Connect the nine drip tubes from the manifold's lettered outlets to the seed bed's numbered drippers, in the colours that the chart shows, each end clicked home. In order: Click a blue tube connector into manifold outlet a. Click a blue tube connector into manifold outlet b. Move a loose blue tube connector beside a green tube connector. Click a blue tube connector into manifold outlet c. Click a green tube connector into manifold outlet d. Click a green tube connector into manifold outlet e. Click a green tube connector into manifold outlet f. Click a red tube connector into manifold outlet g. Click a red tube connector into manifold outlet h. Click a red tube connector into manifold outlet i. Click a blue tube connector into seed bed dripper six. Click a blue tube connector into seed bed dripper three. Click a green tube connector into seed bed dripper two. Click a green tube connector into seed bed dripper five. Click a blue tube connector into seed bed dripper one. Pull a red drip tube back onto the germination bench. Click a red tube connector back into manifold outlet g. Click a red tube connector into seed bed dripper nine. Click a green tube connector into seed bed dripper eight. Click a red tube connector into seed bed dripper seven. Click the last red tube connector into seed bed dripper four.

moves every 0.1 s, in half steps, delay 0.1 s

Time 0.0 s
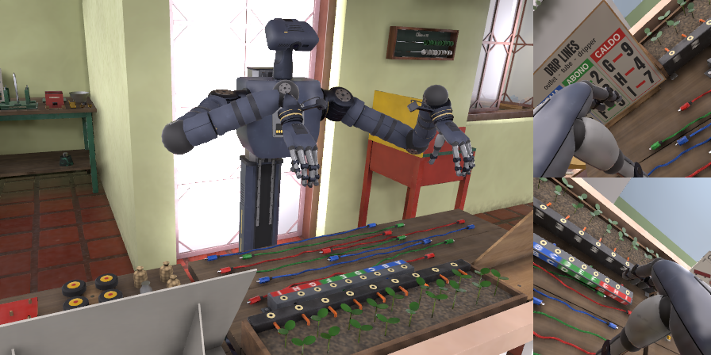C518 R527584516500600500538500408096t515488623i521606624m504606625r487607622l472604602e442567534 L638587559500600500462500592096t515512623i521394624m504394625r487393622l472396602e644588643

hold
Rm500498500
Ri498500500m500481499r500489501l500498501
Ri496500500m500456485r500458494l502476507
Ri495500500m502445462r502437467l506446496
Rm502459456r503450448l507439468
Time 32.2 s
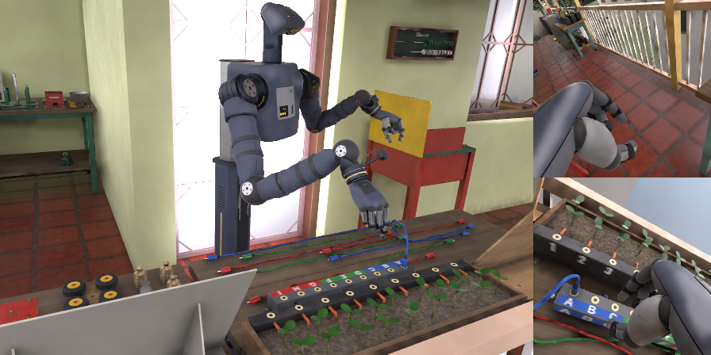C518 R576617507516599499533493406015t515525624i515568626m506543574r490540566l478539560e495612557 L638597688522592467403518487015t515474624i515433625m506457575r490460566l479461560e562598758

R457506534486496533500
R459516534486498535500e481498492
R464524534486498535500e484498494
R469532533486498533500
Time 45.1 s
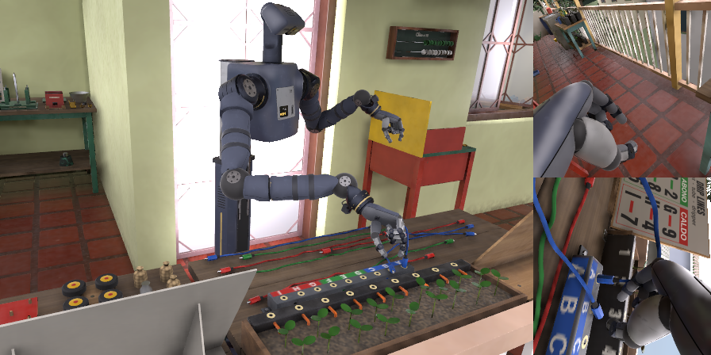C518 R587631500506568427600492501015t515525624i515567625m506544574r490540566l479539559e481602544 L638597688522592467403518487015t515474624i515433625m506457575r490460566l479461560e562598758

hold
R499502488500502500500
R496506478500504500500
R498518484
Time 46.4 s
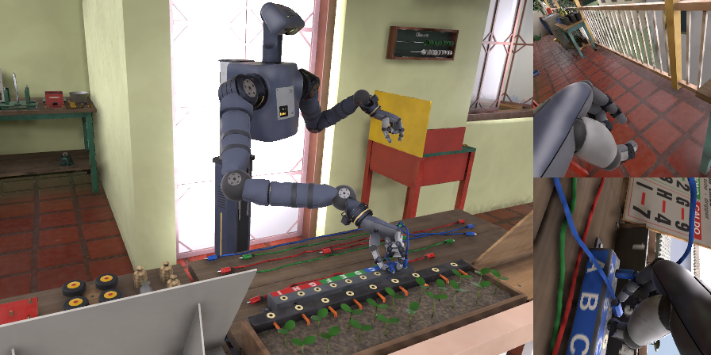C518 R586639497505568427600492500014t514526624i515567625m506544574r490540566l479539559e482604546 L638597689522592467403518487015t515474624i515433625m506457575r490460566l479461560e562598758

Ri500496500
Rt502504500i500495500
Rt502504500i500495500
Ri500495500
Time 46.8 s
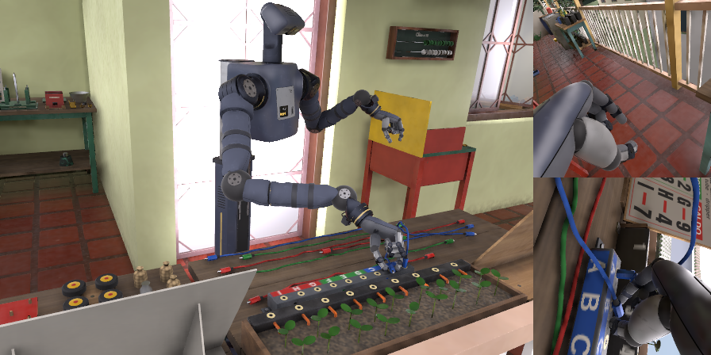C518 R586639497505568427600493500009t513529624i515561625m506544574r490540566l479539559e482605546 L638597689522592467403518487015t515474624i515433625m506457575r490460566l479461560e562598758

Rt502504500i500495500
Rt502504500i500495500
Rt502502500i500497500
Rt503504499i501495498r500501499
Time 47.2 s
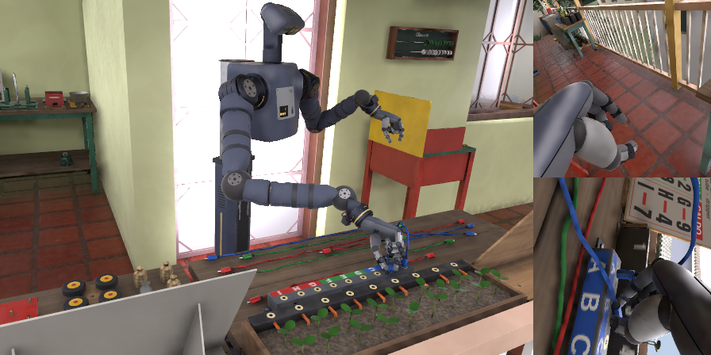C518 R586639497505568427600493500005t513531624i516557626m506544574r490540566l479539559e482605546 L638597689522592467403518487015t515474624i515433625m506457575r490460566l479461560e562598758

Rt503509497i502490496m500500497r500500498l500500498
Rt503513496i502487495r500500497l501500497
Rt503513496m500500497r500500497
Rt503513497m500500497r500500497l501501498
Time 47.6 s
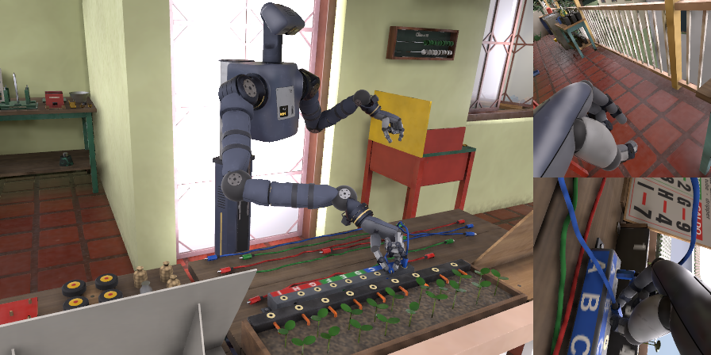C518 R587639497505568427600492500003t513532624i516556625m506544572r491540564l479539557e482605546 L638597689522592467403518487015t515474624i515433625m506457575r490460566l479461560e562598758

Rm500500497r500500497l500500498
Rm500500497r500500497l500500498
hold
R500502500502500499500t503515495i502486494m500500497r500500497l500501498
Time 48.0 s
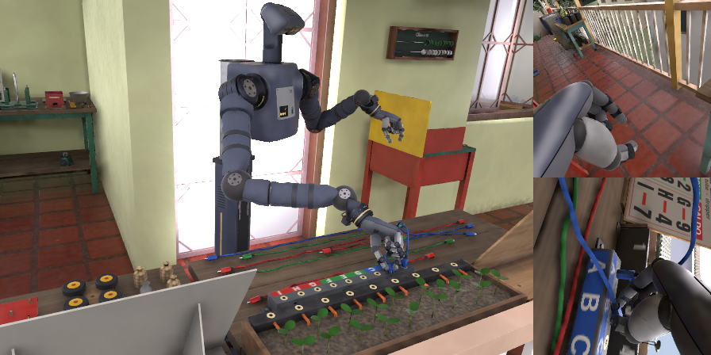C518 R586639497505568427600492500003t513532624i516556625m506544568r491540560l479540555e482605546 L638597689522592467403518487015t515474624i515433625m506457575r490460566l479461560e562598758

R499498498507504496500t504516495i503484494m500500497l500501498
R499490498514510490500t504517495m500500497r499501498l500501498
R499482498521514484500t503514496i502486495m500500497l500501498
R499474496526516483500t502509498i501492497r500501499
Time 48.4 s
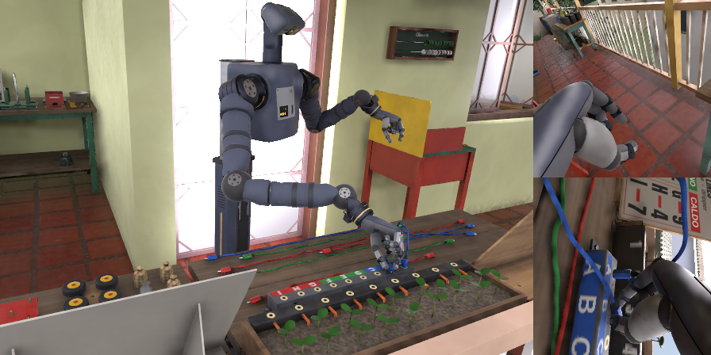C518 R586638497505573432599487494002t513533624i517556626m506544565r490540558l479541552e482605546 L638597688522592467403518487015t515474624i515433625m506457575r490460566l479461560e562598758

R499468496528518482500t502507498i501493497m500501498r500501499
R499466496526518481500m500501499r500502499e501494496
R499468496526518481500i501493498
R499466496526518483500m500500501
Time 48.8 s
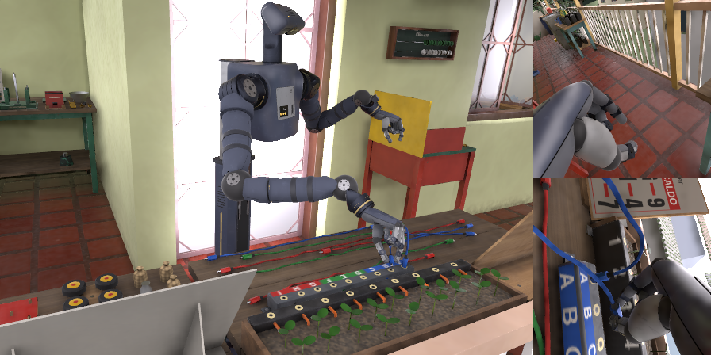C518 R586632497508585447594476477004t514531624i516556625m506545563r490542556l478541551e482604546 L638597688522592467403518487015t515474624i515433625m506457575r490460566l479461560e562598758

R499466498528518482500
R499466496528518480500
R499468496526518481500
R498468499526518483500
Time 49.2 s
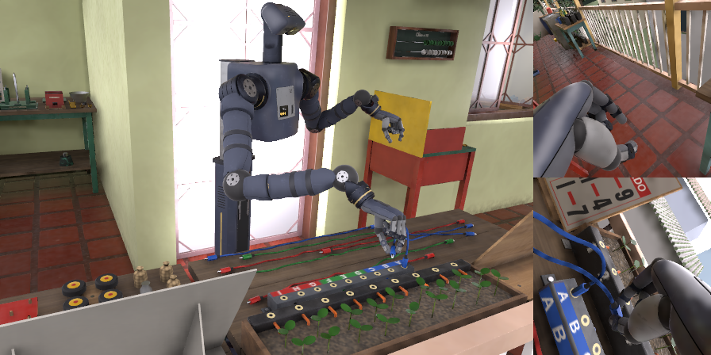C518 R586625497515592465586470459004t514532624i516556626m506545564r490542556l478541551e483604546 L638597689522592467403518487015t515474624i515433625m506457575r490460566l479461560e562598758

R498468499526518483500
R499470496528518480500
R497476497528518480500
R498484499526518483500
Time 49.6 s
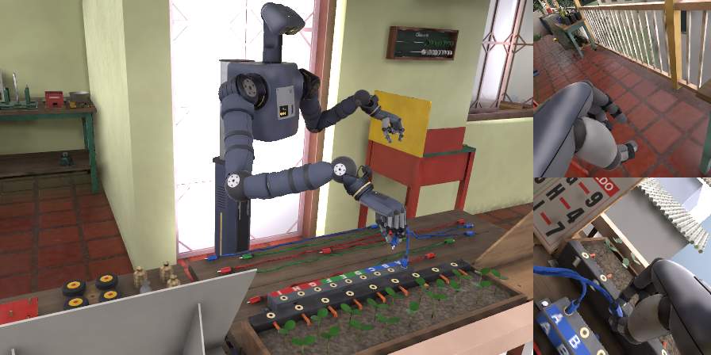C518 R586618497525595482575469441004t514532624i516556626m506545564r490542556l478541551e484605547 L638597689522592467403518487015t515474624i515433625m506457575r490460566l479461560e562598758

R498504501526518483500
R498522499526518481500t501503500i501497499l500500501
R498532499528518480500t500498502i499502502m500498511r500498510l501498509
R497534497528518482500t500500502i500500502
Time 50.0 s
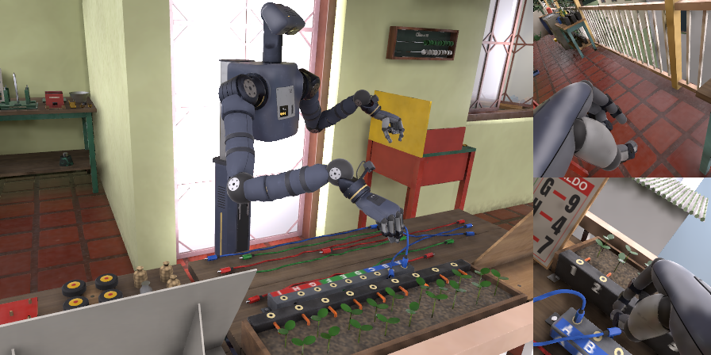C518 R586620497537593497561473426000t515538623i517550624m506545564r490542557l478541552e485608550 L638597689522592467403518487015t515474624i515433625m506457575r490460566l479461560e562598758

R497534497526518483500t500502501
R497532497526520483500t500505500i500499500
R498528501523516484500t500506500
R498514501t501507498i501493498m500500499r500500499l500500499
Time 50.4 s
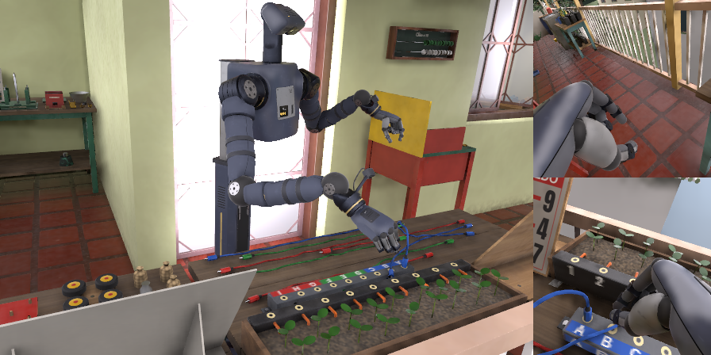C518 R586627497550586510546483413000t515539625i517552626m506543575r490540566l479539560e486612556 L638597688522592467403518487015t515474624i515433625m506457575r490460566l479461560e562598758

Rt502514495i503485495m500500497r500500497l500500497
R500500500500500500500t501511496i502488496
Rt501504499i500496499m500500497r500500497l501500497
Rt500503499i499497499m500500497r500500497l500500498
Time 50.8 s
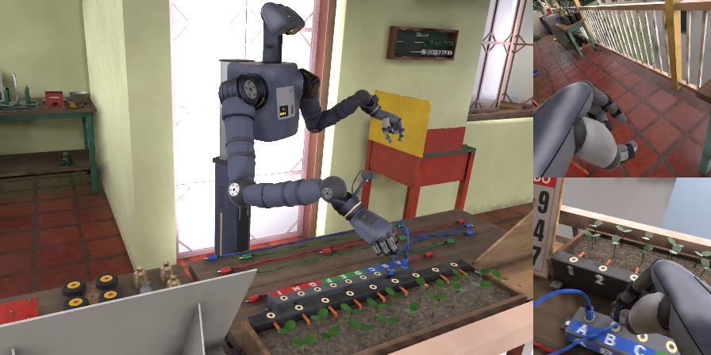C518 R586628497552584511545484412000t515541624i518550625m506543572r490540563l479539557e486614557 L638597688522592467403518487015t515474624i515433625m506457575r490460566l479461560e562598758

Ri500498499m500500497l500501498
Rt500504498r500501499l500500499
Rt500503498m500501500r500501501l500500501
Rt500503499i500501500m500500502r500500502l500499502
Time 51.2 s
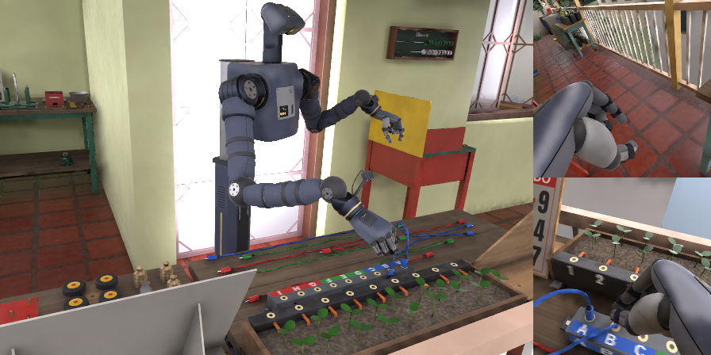C518 R586628497552584511545484412000t514539625i517549625m506543569r490541561l479540555e486614557 L638597688522592467403518487015t515474624i515433625m506457575r490460566l479461560e562598758

Rt500505499i500501500m500500503r500500503l500500502
Rt501506499i500501500r500500502
Rt501505499
Rt501503499i500502501m500500501l500500501
Rt500503499m500500501r500499501
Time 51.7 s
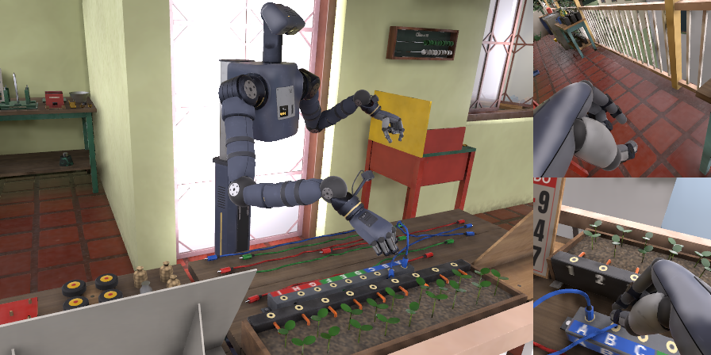C518 R586628497552585511545484412000t514538625i517549625m506543572r490541564l479540557e486614557 L638597688522592467403518487015t515474624i515433625m506457575r490460566l479461560e562598758

Rm500500501
Rt500506498i500497499m500500499r500500499l501500500
R500498500497498503500t501503498i500499499m500500499r500500499
R500496500490494509500t501495500i499507501m500500501r500500501
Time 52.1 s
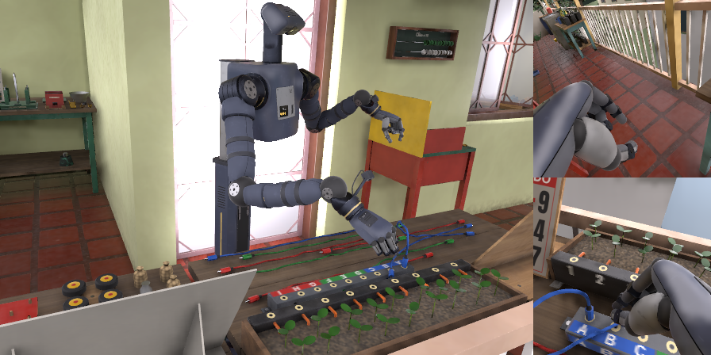C518 R586628497552585511545484412000t514540624i517551625m506543572r490540564l479540558e486614557 L638597688522592467403518487015t515474624i515433625m506457575r490460566l479461560e562598758

R502494499483490515500t500487500i498517501m500500502l500499501
R502492499478488520500t500486500i497523502m500500502r500500502
R502490499477486523500t500490500i499514499l500500501
R501492496477484521500i499505499
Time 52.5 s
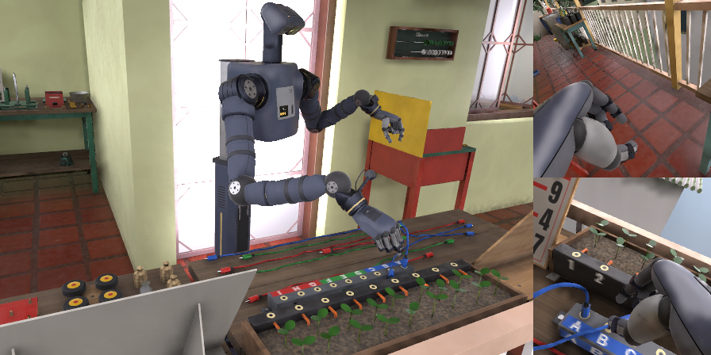C518 R586627497540591503554478419014t514527624i515568627m506543574r490540566l479539559e486612555 L638597688522592467403518487015t515474624i515433625m506457575r490460566l479461560e562598758

R502494493477484521500
R500498494477486523500
R500500494477486523500t500501500
R500502494477486521500
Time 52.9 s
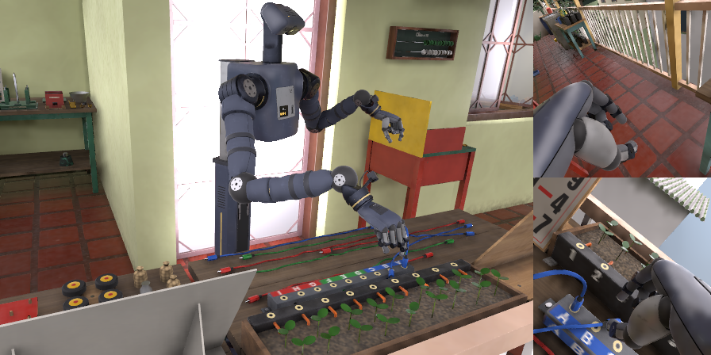C518 R586626495525596489567475430017t515524624i515569626m507543574r490540566l479539559e487608550 L638597688522592467403518487015t515474624i515433625m506457575r490460566l479461560e562598758

R500502492477486521500
R500504494477486521500
R501506496475486523500
R501508496475484523500
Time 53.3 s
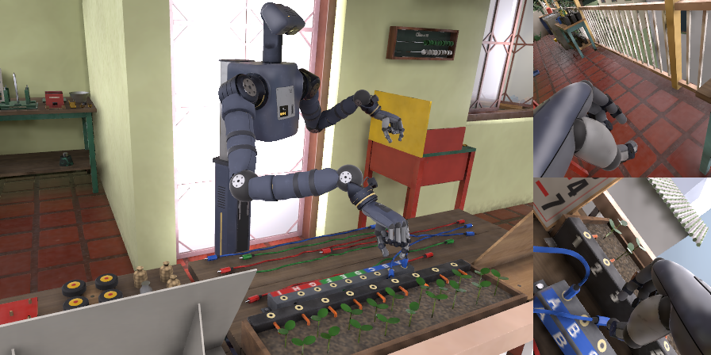C518 R585627493511596474578475442016t515526624i515569626m507543574r490540566l479539559e488605547 L638597688522592467403518487015t515474624i515433625m506457575r490460566l479461560e562598758

R501508496477484521500
R501510498477486521500
R502510499477486521500
R502512499477486521500
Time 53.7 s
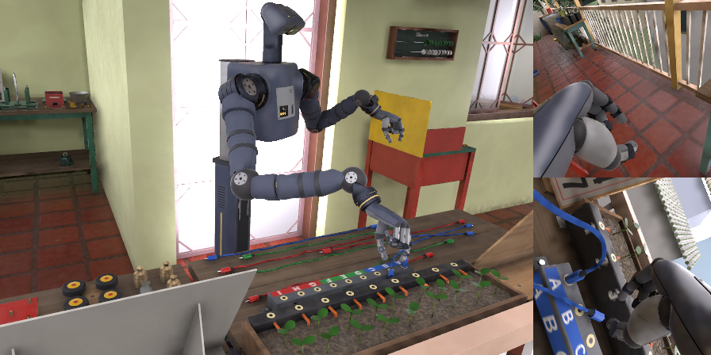C518 R585629492499590457588480456016t515526624i515569626m507543574r490540566l479539559e488603545 L638597688522592467403518487015t515474624i515433625m506457575r490460566l479461560e562598758

R500512500477486523500
R501510502477486523500
R501508502478486520500
R501506502483488515500
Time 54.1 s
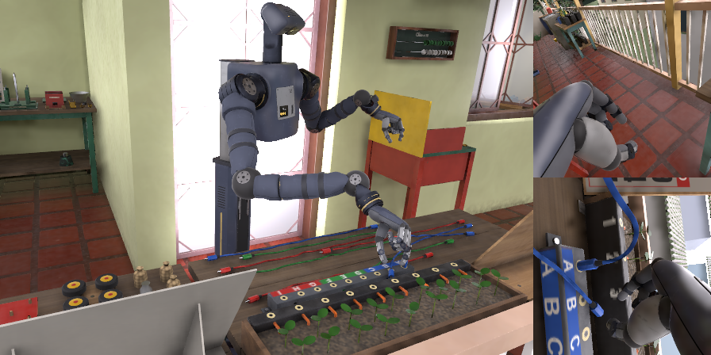C518 R585631491490580441594489469016t515526624i515569626m507543574r490540566l479539559e489602545 L638597688522592467403518487015t515474624i515433625m506457575r490460566l479461560e562598758

R501504502490494509500
R500500500495498503500
hold
hold
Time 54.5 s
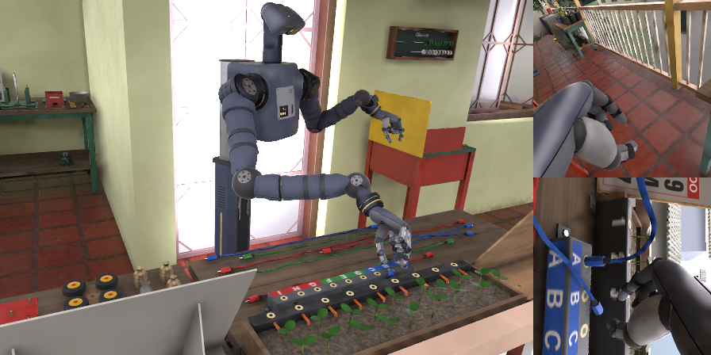C518 R585631491488575435596492474016t515526624i515569626m507543574r490540566l479539559e490602544 L638597688522592467403518487015t515474624i515433625m506457575r490460566l479461560e562598758

R500500500501500502500
R501500502503498512500
R503500503505496519500
R504500501504494524500
R504504501504494524500
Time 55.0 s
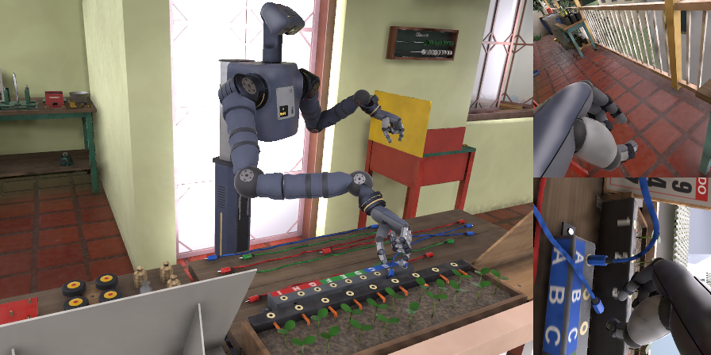C518 R585631491483575436597500475016t515526624i515569626m507543574r490540566l479539559e492600543 L638597688522592467403518487015t515474624i515433625m506457575r490460566l479461560e562598758

R502516501504496514500
R501530502
R498534501
R500528500
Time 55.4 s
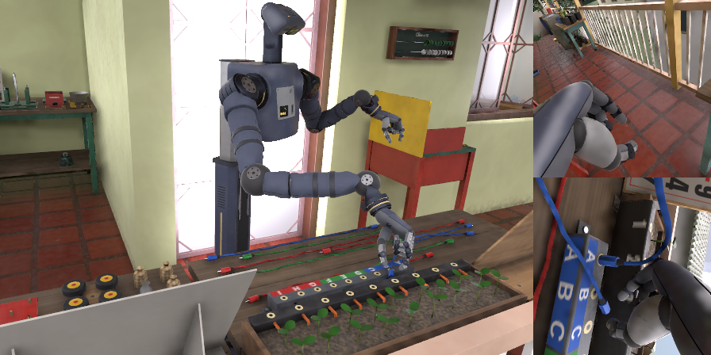C518 R586635492477574437597512478016t515526624i515569626m507543574r490540566l479539559e496599543 L638597689522592467403518487015t515474624i515433625m506457575r490460566l479461560e562598758

R500522500i500499499
R500516500
Ri500498499
R498508499
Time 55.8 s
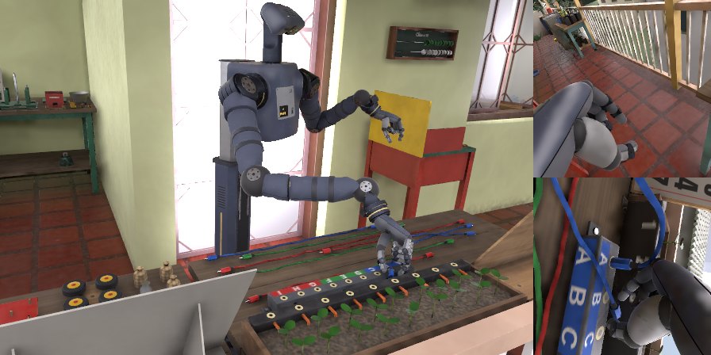C518 R586638492478575437597511478015t515526624i515568625m507543574r490540566l479539559e496600544 L638597689522592467403518487015t515474624i515433625m506457575r490460566l479461560e562598758

Rt500504500i500496500
hold
Rt500504500i500496500
Rt500504500i500496500
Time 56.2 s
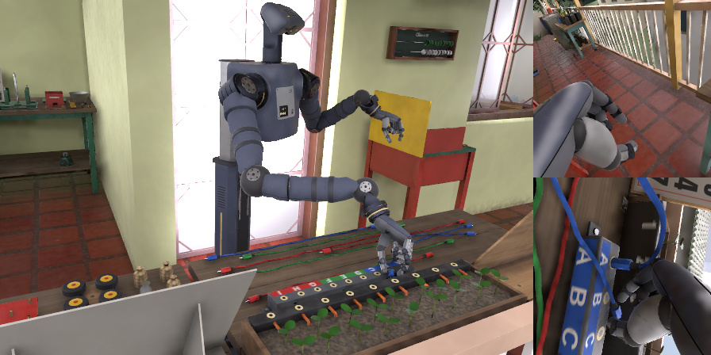C518 R586639492478575438597510479011t515528624i515565625m507543574r490540566l479539559e496600544 L638597689522592467403518487015t515474624i515433625m506457575r490460566l479461560e561598758

Rt500504500i500496500
Rt500504500i500496500
Rt500504500i500496500
Rt500504500i501495500
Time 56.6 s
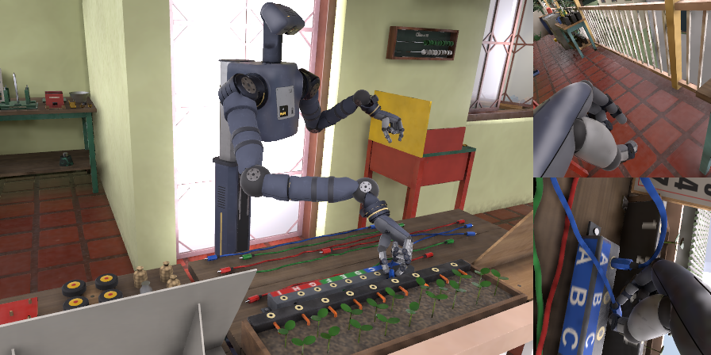C518 R586639492478575438597511478004t515533624i515561625m507543574r490540566l479539559e496600544 L638597689522592467403518487015t515474624i515433625m506457575r490460566l479461560e561598758

Rt500499500i500498500
Rt501505498i501494498r500500499
Rt501511497i502489496m500500497r500500497l500500498
Rt501515496i502486495
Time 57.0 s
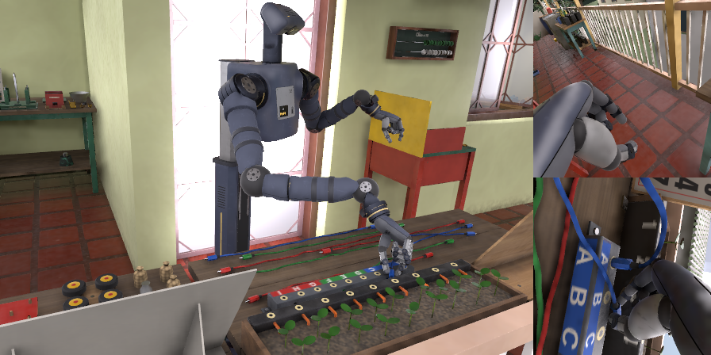C518 R586639492478575438597511478003t515534624i516559626m507543574r490540566l479539559e496600544 L638597689522592467403518487015t515474624i515433625m506457575r490460566l479461560e562598758

Rm500500497r500500497l501500497
Rm500500497r500500497
Rm500500497l501501498
Rm500500497r499500497l500500498
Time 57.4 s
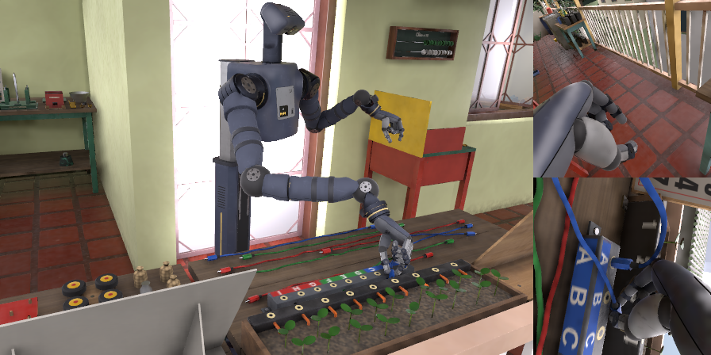C518 R586639492478575438597511478001t515535624i516558625m507544570r491540562l479539556e496600544 L638597689522592467403518487015t515474624i515433625m506457575r490460566l479461560e562598758

hold
R498506499501502502500m500500497r500500497l500500498
R497504497505506497500
R499500496510510491500m500500497r500501498l500501498
R499492496514514484500
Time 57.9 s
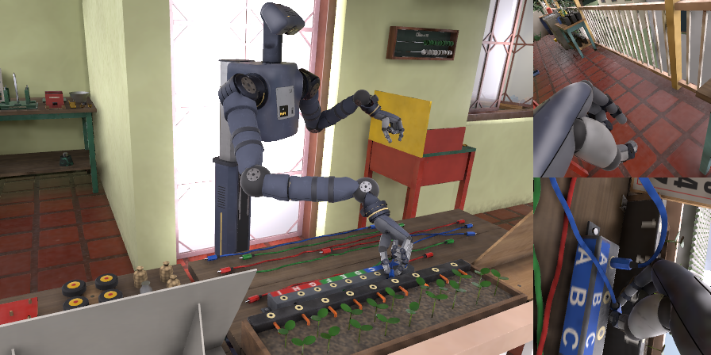C518 R586639492478577440597510477001t515536624i516559625m507544566r490540558l479540553e496600544 L638597689522592467403518487015t515474624i515433625m506457575r490460566l479461560e562598758

R497486497519518478500
R497480497521518478500m500501498r500501499l500501499
R498478499521518478500
R499478498521518478500
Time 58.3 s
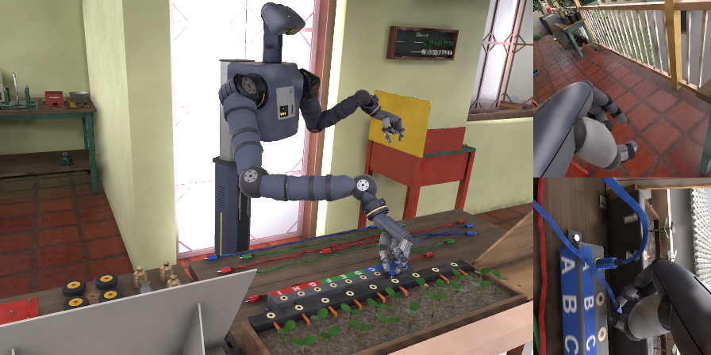C518 R585637492483587453594500466001t515536624i516559625m507544564r490541557l478541552e495601545 L638597688522592467403518487015t515474624i515433625m506457575r490460566l479461560e562598758

R499480498521518478500r499501499
R498480499521518478500
R498480499521518478500e491500498
R498480499521518478500
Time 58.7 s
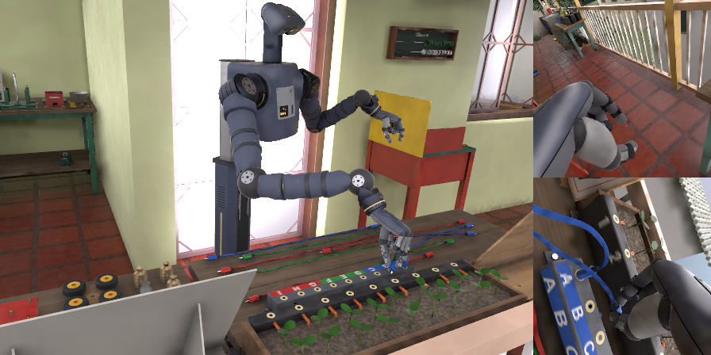C518 R585632492494595470587491452001t515536624i516559625m507545563r490542556l478541551e493602545 L638597688522592467403518487015t515474624i515433625m506457575r490460566l479461560e562598758

R498480499521518478500
R496482501521518478500
R497482503521518478500
R497482505521518478500
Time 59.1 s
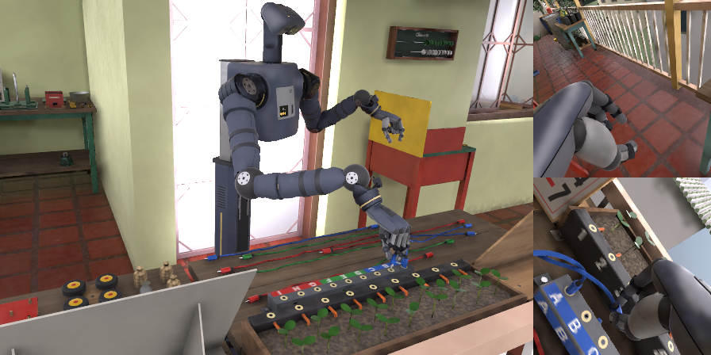C518 R585628492507599486578485439001t515535624i516559625m507545563r490542556l478542551e491602545 L638597688522592467403518487015t515474624i515433625m506457575r490460566l479461560e561598758

R499484504521518478500
R498492507521520478500
R499498511523520477500
R499508511523518477500
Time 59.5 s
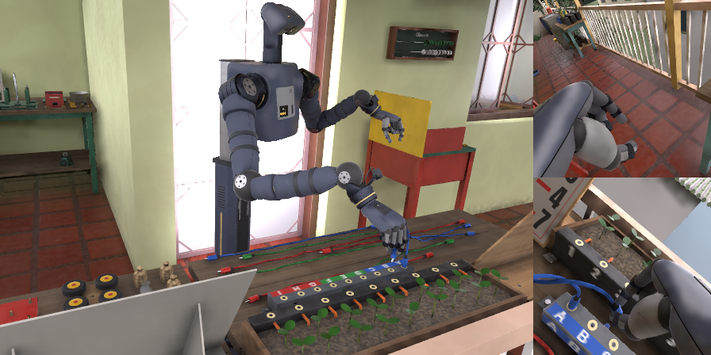C518 R586625494523597499565484426001t514535624i516558625m507545563r490542556l478542551e490605548 L638597688522592467403518487015t515474624i515433625m506457575r490460566l479461560e561598758

R498514507521518476500
R497518505521518478500
R497520503521518478500
R496520501521518478500
